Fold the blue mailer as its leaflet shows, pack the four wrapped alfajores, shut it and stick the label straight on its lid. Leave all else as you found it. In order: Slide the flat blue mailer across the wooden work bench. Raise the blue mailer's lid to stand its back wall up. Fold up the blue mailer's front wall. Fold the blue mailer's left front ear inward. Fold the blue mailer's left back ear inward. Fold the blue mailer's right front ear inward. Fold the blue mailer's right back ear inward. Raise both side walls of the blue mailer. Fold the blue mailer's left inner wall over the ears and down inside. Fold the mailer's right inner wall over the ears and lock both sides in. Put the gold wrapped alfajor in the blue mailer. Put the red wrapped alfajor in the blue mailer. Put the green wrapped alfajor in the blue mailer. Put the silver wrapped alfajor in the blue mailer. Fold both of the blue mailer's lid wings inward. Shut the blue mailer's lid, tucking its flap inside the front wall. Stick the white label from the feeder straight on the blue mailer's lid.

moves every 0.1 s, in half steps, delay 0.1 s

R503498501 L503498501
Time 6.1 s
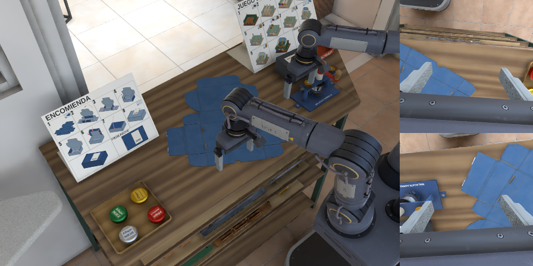C549 R577743508500600500420500440110e651682484 L517743434500600500420500440110e579680388

R503494501 L503494501
R502484499e500486500 L504484500e500484500
R503470498e500468500 L503468498e500468500
R504458500e500458500 L502456499e500458500
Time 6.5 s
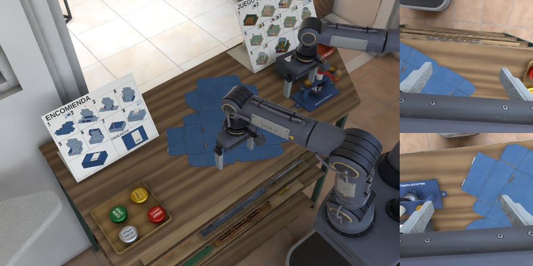C549 R577741508500600500420500440110e651681484 L517742434501600500420500440110e579679388

R503448501e500458500 L503446501e500458500
R502448499e500460500 L503448501e500460500
R503456498e500460500 L503454501e500460500
R504462500e500460500 L503462498e500460500
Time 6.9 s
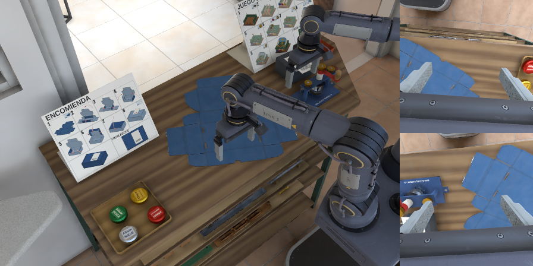C549 R577730508500600500420500440110e651672484 L517730434500600500420500440110e580669388

R503458501e500460500 L503458498e500458500
R503456501e500458500 L502456499e500458500
R502458499e500458500 L503456501e498458501
R502460499e500460500 L504460500e500458500
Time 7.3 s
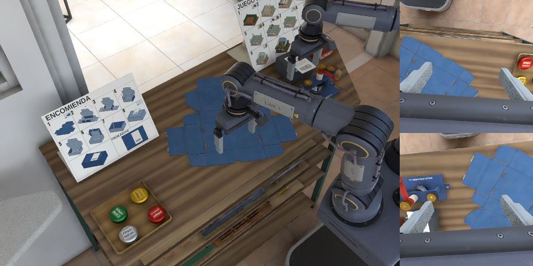C549 R577722508500600500420500440110e651663484 L517722434501600500420500440110e580661388

R504460500e500460500 L504462500e500460500
R504468500e500460500 L503466501e498460501
R503480501e500470500 L503478501e498470501
R503492501
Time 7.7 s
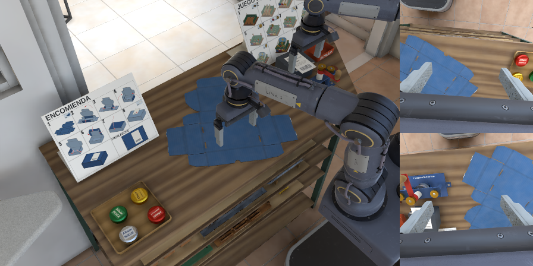C549 R577713508500600500420500440110e651654484 L517713434501600500420500440110e579652388

hold
L503498498
hold
hold
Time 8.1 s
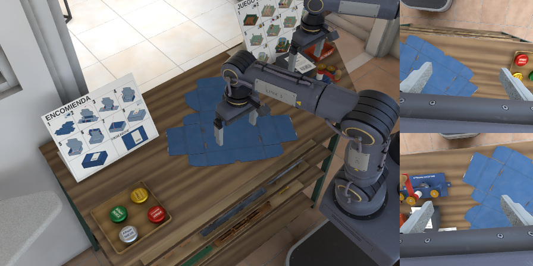C549 R577713508500600500420500440110e651652484 L517713434501600500420500440110e579650388

B500502500
B500508500
B501517499
B501526499
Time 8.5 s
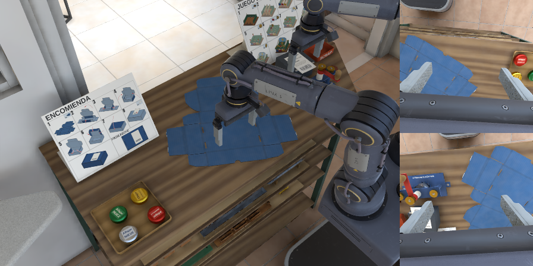C549 R576713508500600500420500440110e650652483 L516713434500600500420500440110e578650387

B502536499
B502543499
B502550499
B502557499
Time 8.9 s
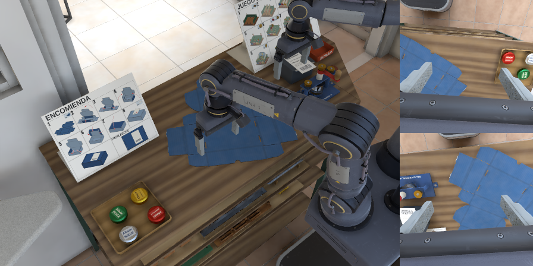C549 R562713498500600500420500440110e638652475 L502713424500600500420500440110e566650379

B503563498
B503566498
B503567498
B503567498
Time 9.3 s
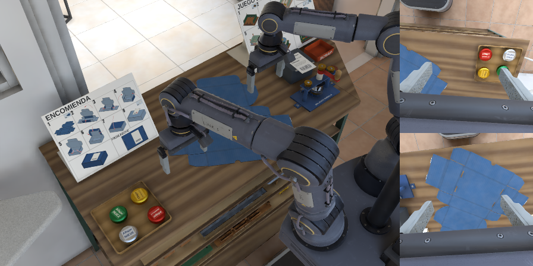C549 R542713485500600500420500441110e616652460 L482713411500600500420500440110e544650364

B503569498
B502567498
B502562498
B502557498
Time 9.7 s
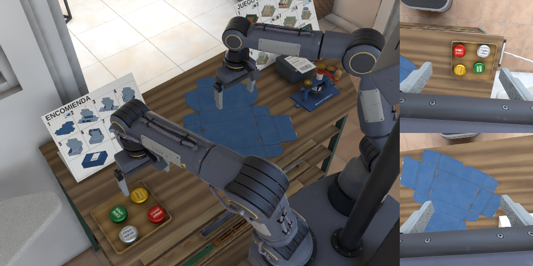C549 R515713466500600500419500441110e592652443 L454714393501600500419501441110e519650348

B502552499
B502547499
B502538499
B502531499
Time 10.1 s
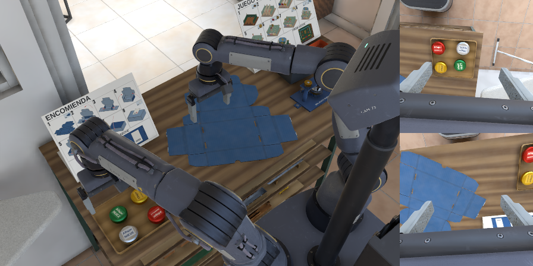C549 R499713456500600500419500441110e573652430 L438713383501600500419501441110e500650335

B501521500
B500511500
hold
hold
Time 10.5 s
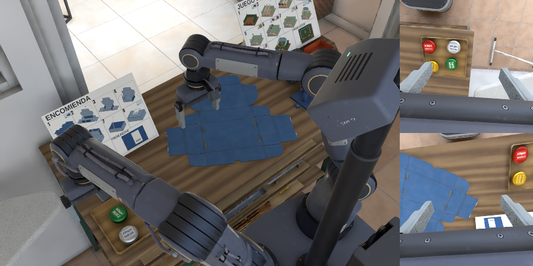C549 R491713450500600500419500442110e565652424 L429713378501600500419501441110e491650329

hold
hold
hold
hold
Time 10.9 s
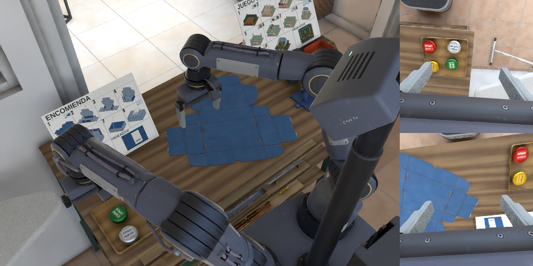C549 R491713451500600500419500442110e565652424 L430713378501600500419500441110e491650330

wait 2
R503500501
R505506504501500497500
R509514511500502496500
R512522519500502493500e494508520
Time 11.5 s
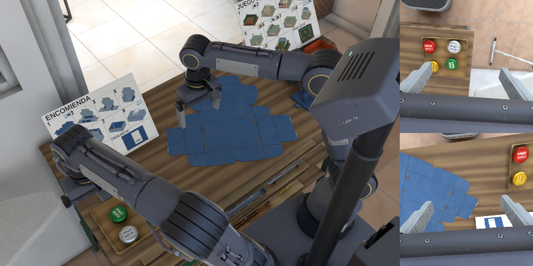C549 R491713451501600500419500441110e564653424 L430713378501600500419500441110e491650330

R515530524499502491500e493510530
R517538527501502490500e491514534
R520544532500502488500e490518537
R526550538499502487500e490520544
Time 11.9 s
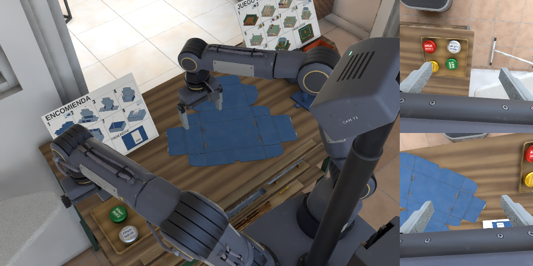C549 R493720456508600500418506443110e563655430 L430713378501600500419500441110e491650330

R531556542498502485500e491524550
R535562544498502485500e494528558
R537566545498502485500e497534563
R541566547498502485500e503538569
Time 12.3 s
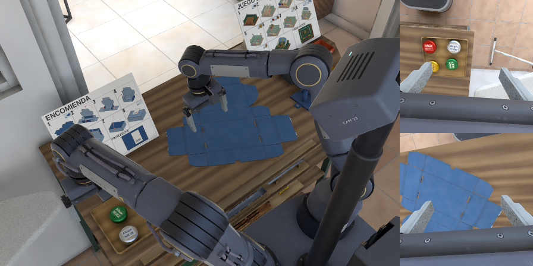C549 R499733465519598498419515444110e561660441 L430713378501600500419500441110e491650330

R544568548496502486500e508542573
R547566549495502489500e516546575
R549566549495502492500e524550577
R550564547494502494500e533554576
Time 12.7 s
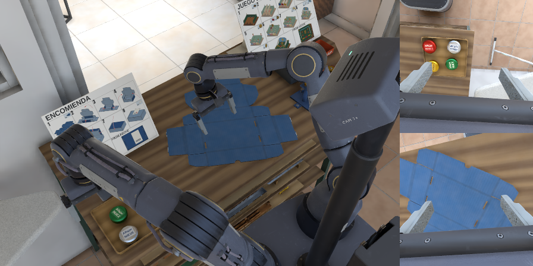C549 R508748475529596495420522445110e563669456 L430713378501600500419500441110e491650329

R550560547493504497500e541558573
R550558547496506500500e549562571
R550554547497506502500e557564566
R550548547499506506500e564562557
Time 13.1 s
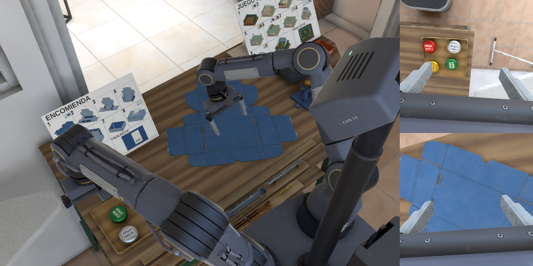C549 R517760485532594491419522446110e572681472 L430713378501600500419500441110e491650329

R552544550498508508500e572564552
R552536550500512512500e577564544
R555532551503514512500e582564536
R554526549505514511500e580562526
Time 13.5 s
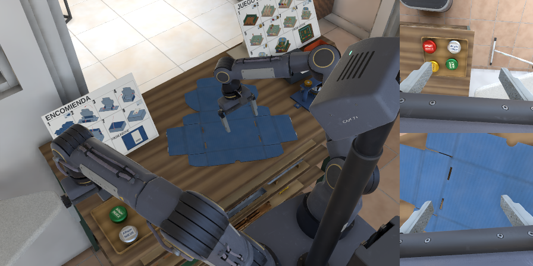C549 R528770496526596487415517450110e588695484 L430713378501600500419500441110e491650329

R554520549506516513500e577558518
R557516550507518512500e579554510
R557512547509518511500e575550503
R556508545509518511500e569544497
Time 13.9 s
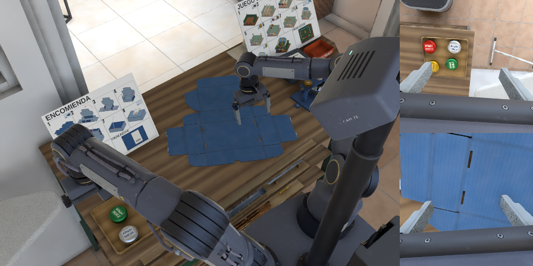C549 R541776508515598489408509463110e605707488 L430713378501600500419500441110e491650329

R554504542509518511500e566540492
R552502538509516511500e556536491
R549500533510516508500e552534489
R543498527509514506500e540526489
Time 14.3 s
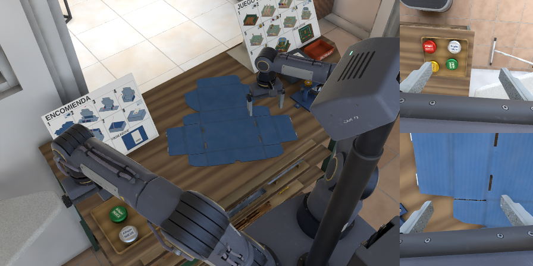C549 R552777517506600493403504475110e620716487 L430713378501600500419500441110e491650329

R540498522508512505500e538524488
R531496516505510504500e524514492
R521496511504506502500e517510494
R512498504503504501500
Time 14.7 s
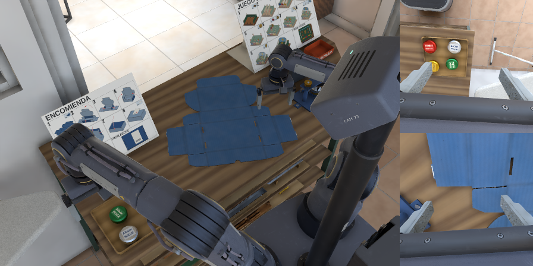C549 R561777523501600499401501485110e628721484 L430713378500600500419500441110e491650330

hold
hold
hold
hold
hold
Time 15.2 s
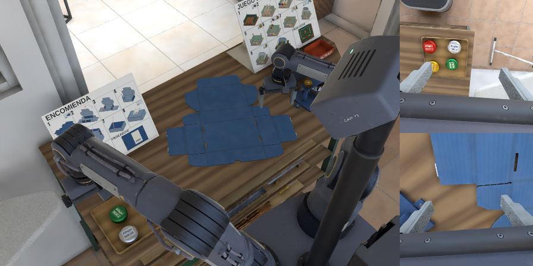C549 R563777524500600500401500487110e630722484 L430713378500600500419500441110e491649330

hold
R501496497
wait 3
L499500498
L498500504498502501500
L493502516497504502500
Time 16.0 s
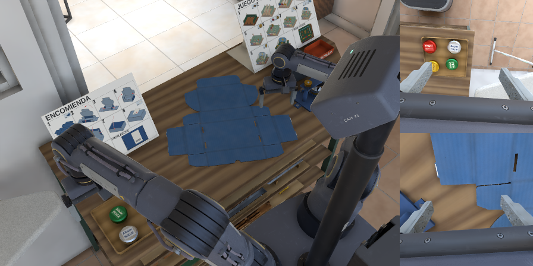C549 R563777524500600500401500487110e630722484 L430713378500600500419500441110e491649330

L487506529494508506500
L483508541494510509500
L482510554492512510500
L480514567491516512500e459514544
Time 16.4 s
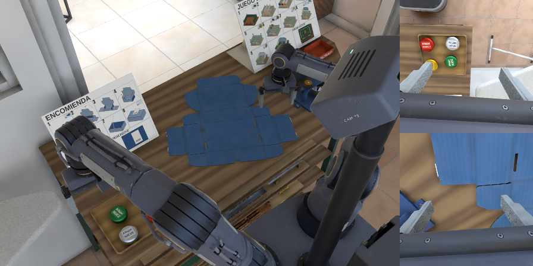C549 R563777524500600500401500487110e630722484 L427714384497600496416495446110e487650334

L481518583491518512500e453518550
L482522596492520514500e450520559
L489526611495524515500e449522565
L496532623500526514500e447530570
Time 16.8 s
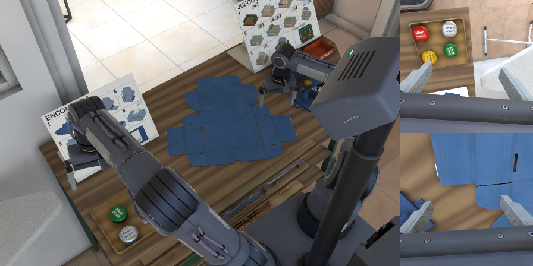C549 R563777524500600500401500487110e630722484 L423718402486599490411483458110e477653345

L503536630504524514500e450536576
L514542640506526513500e450544583
L526544644509526511500e453550583
L537550651514524508500e455558587
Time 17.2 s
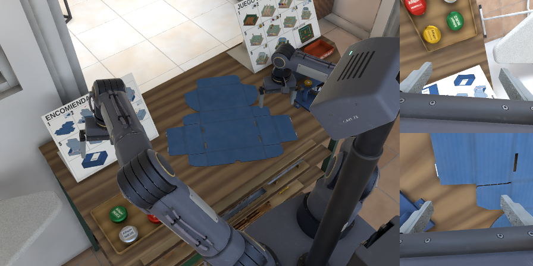C549 R563777524500600500401500487110e630722484 L423725427476597493407475473110e466661361

L549552646517522504500e463564584
L557552641520520502500e469570583
L565552634521516499500e474576580
L569552622520514495500e481578575
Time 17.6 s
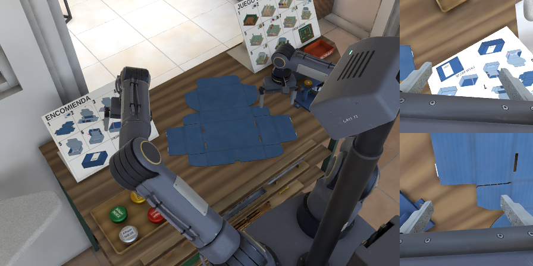C549 R563777524500600500401500487110e630722484 L433738464472595510404473489110e458675380

L572554616521512492500e488582571
L571552602521508489500e493582565
L567548588520504487500e498580560
L563548579518500487500e502578553
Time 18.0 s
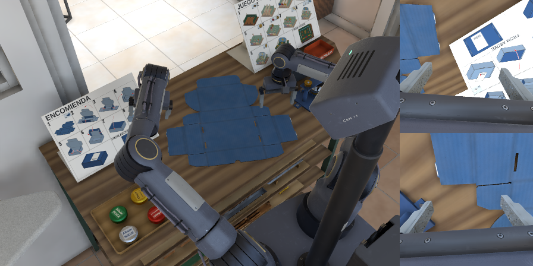C549 R563777524500600500401500487110e630722484 L448750489479594525402480493110e455692396

L556546564515498486500e507572545
L550544554513498487500e509568537
L544540544511498488500e509562534
L536534534509496488500e511552529
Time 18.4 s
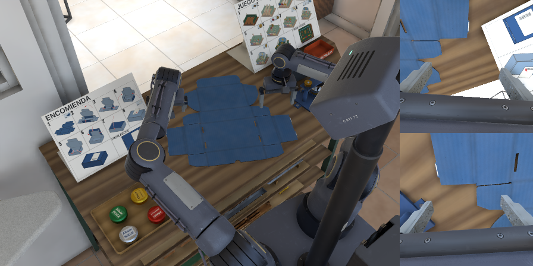C549 R563777524500600500401500487110e630722484 L460760505488593535401491490110e456707406

L527528525506496491500e511542521
L522524517505498492500e509534518
L514516510504498495500e505522508
L507508503e503514505
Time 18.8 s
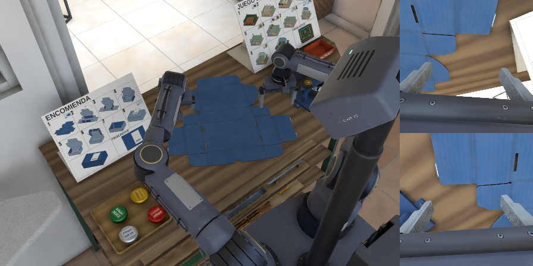C549 R563777524500600500401500487110e630722484 L467767511494592539401499488110e458717411

hold
hold
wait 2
L499498498
R501498497500500500460 L499498498500500500460
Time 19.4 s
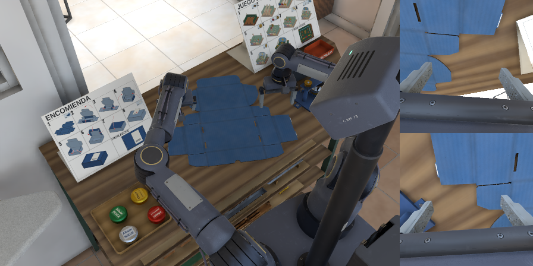C549 R563777524500600500401500487110e630722484 L468769512494591540401500487110e458718411

R499506498500500500460 L499514498496500498460
R497520499500500500460 L498540497489500497460
R496528498500500500460 L497556495482500497500
R497528495500500500460 L499556494482500497460
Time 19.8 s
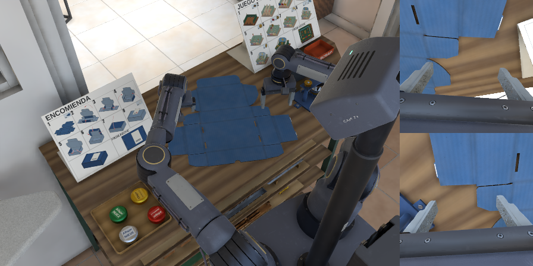C549 R563779524500600500401500487089e630723484 L468773512495593536401500487099e460720413

R499526494500500500460 L503548493482500497460
R497520495500500500460 L503536493483500499460
R498510497500500500460 L504522495487500498460
R500502496500500500469 L500508496494500499460
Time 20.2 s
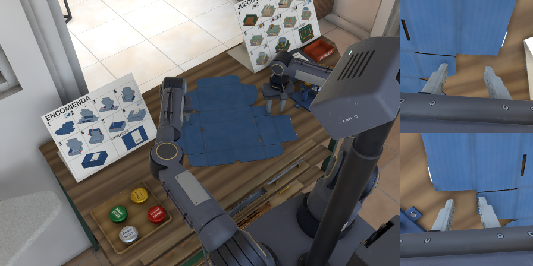C549 R562785524500600500401500487031e630726484 L468784512497597523401500487052e469725420

L500500496500500500463
hold
R499502498 L500502496
R497512495 L503512493
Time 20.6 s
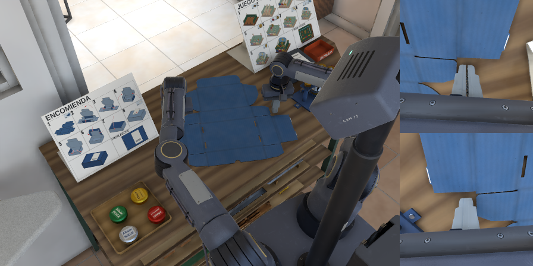C549 R562786524500600499401500487000e630726484 L468785512498598521401501487000e470726421

R494512490 L506514491
R492506486 L510506489500500500500
R491506485500496500500 L512504481499498498500
R489506483498492501500e497514502 L509504469499494498500e470506481
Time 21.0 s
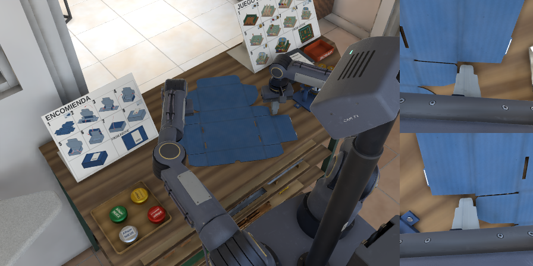C549 R562787523500600500401500488000e629726484 L469787511497598521401500487000e469726420

R487506480498490501500 L505504455497490499500
R489506479498488501500 L502504447497488499500
R488506477498486501500 L501504441499488498500
R490506476498484501500 L501504433497486499500
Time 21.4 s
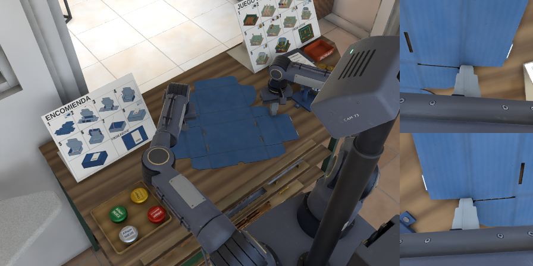C549 R560787522500600501402501481000e629727484 L470787504496598521402500481000e460725414

R487506475498484501500 L502504431497486499500
R488506477497484499500 L504504434497486499500e464492461
R487506475496484500500 L504504434496486498500e468494463
R487506475497486502500 L506504437494486499500e475498471
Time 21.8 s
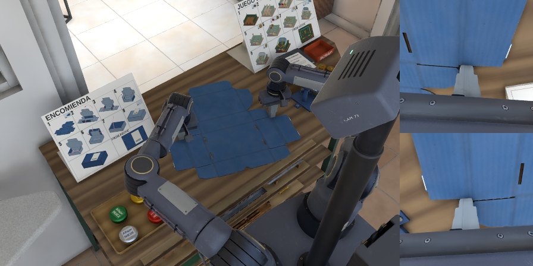C549 R559787519500600501404501471000e629727484 L471787491494597522404501471000e450722404

R486504478498488501500 L505504443496486500500e480498475
R488504481498490501500 L504504453497490499500e484494477
R492498486498492501500 L499498468497494499500
R497490495498496501511 L494488483497496499513
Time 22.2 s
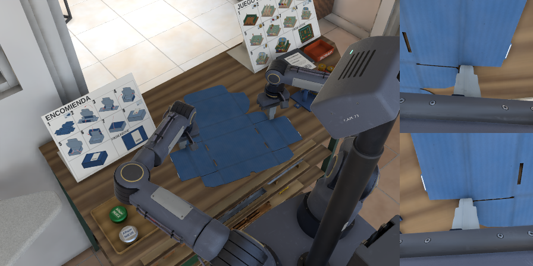C549 R557787516500600500407501463000e629727484 L472787482492598521407500463000e445720397

R499478503498486501500 L494474494506500501500
R499468503498468501521e498496501 L501464497517504504526
R493462507498454501500 L520462495523504507500e488480477
R482460516498452501522 L547462492524504509539e495480484
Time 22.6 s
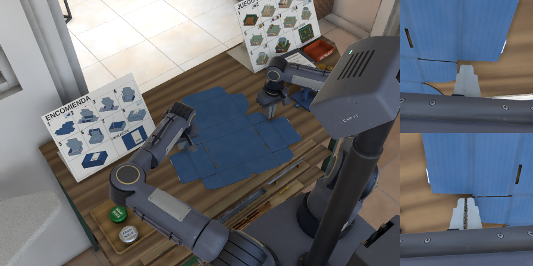C549 R556784516500600499411499454003e628726484 L471783479491597523408501462000e443717394

R465470531498452501500 L571476489524506509500e503484498
R452482544498452501511 L588488486527506509530e509490511
R445498548498452501500 L594502481524504509500
R443506549498450501510 L602504482524506509514
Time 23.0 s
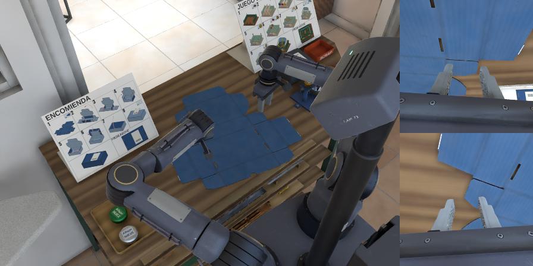C549 R551777521499600497433497426039e619725488 L483777478486590541406501465043e444713393

R445510551499450503500 L602506482526506507500
R445510551499452503511 L597506482525504506512e540518553
R445508548498452501500 L593504482524504509500e542524556
R454508543498452501510 L582504484524504509513
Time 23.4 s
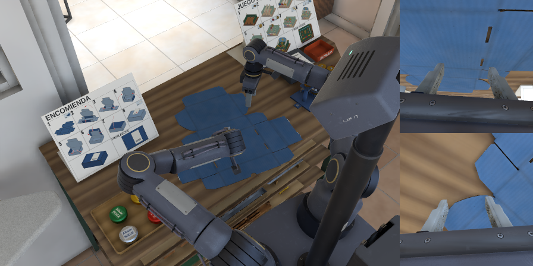C549 R537779534499600494469494405065e601726491 L507778474482578560405502470077e451714403

R463506535499452503500 L567504487526506507500
R471504525501454502500 L550502490524506509500
R481502514501466502500 L531500493518504506500
R493500504501484502500 L512500497
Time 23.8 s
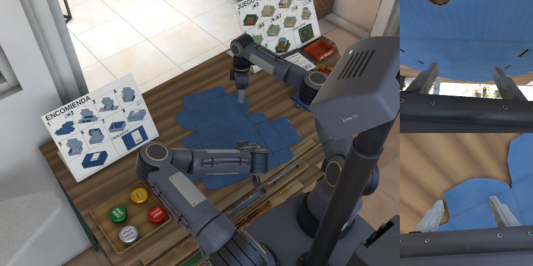C549 R529781542500600492500492400075e583726491 L521779472480566572404501473090e461718413

L501500497
hold
hold
hold
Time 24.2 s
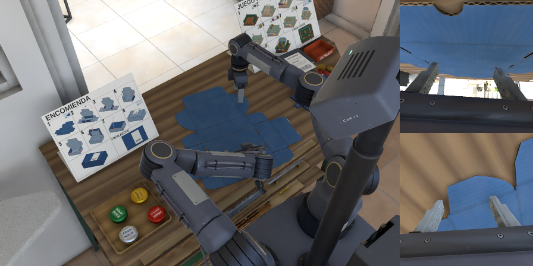C549 R528781543500600493512493401075e581726490 L524779471480562576403501474090e462719415

L501498497
L500498496
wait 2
R501500497
R500512496 L500510500
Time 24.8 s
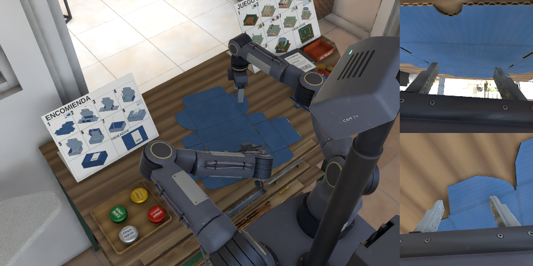C549 R528781543500600493512493401075e581726490 L524779471480562576403501474090e462719414

R501524494 L499522503
R503524493e501522502 L499524503e499510503
R502518492 L500518500e496514500
R500512493 L502514499
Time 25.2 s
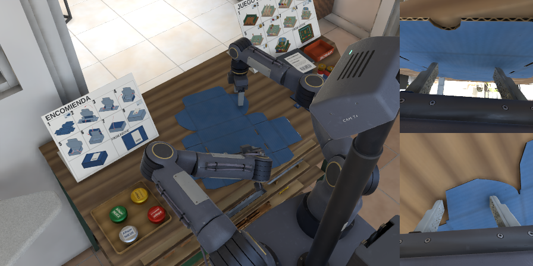C549 R528786543500600493512493401075e582729491 L524784472480562576403501474090e463721415

R500506496 L499512498
L499510498500502500500
hold
hold
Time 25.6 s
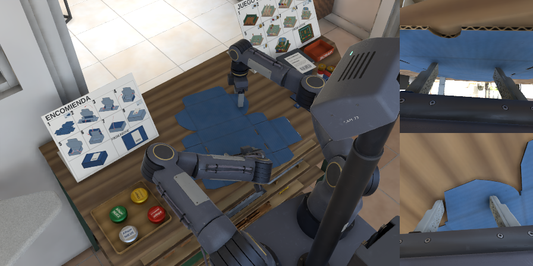C549 R528786543500600494512494401075e583730491 L524784472480561577403500475090e463723415

R501504490497500499500
R502502487 L498508497
R500502486
R499502484
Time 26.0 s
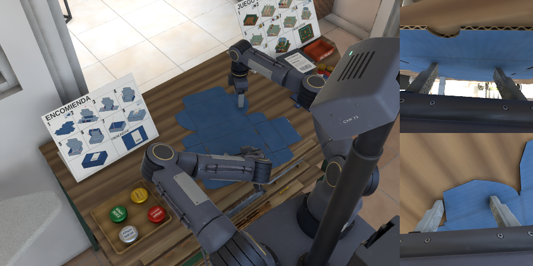C549 R528786542501600494512494401076e584730491 L524784472480561577403500475090e463723415

R500502481 L500508488
R500502477 L498508482
R499502472 L499508479
R499500472 L498508482
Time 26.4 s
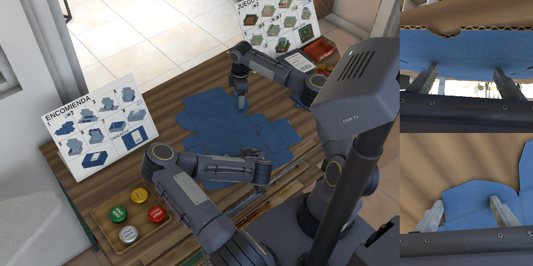C549 R528787540501600495511495401076e586730491 L524784470480561577403500475090e463722415

R498494478 L500508488
R499488484495500503500
R499484487492500514500 L499508494
R499484487487500525500
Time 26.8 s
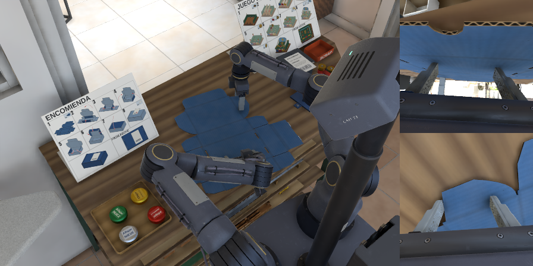C549 R528785537499600493511493401076e589729491 L524784469480561577403500475090e462722415

R499484487484504531500
R497484488482508532500
R494482487480514529500
R493476485477518524500e515524498
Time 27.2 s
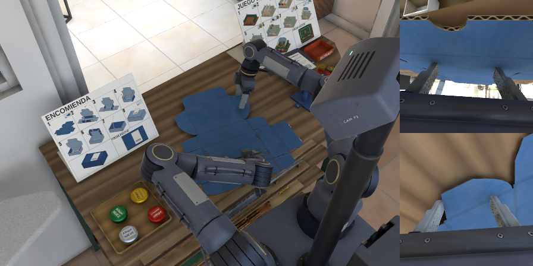C549 R528783536479596484510486401075e598732491 L524784469480561577403500475090e462722415

R495468484475520520500
R495464484477516516500
R500458481485508509500
R502454477493500504500
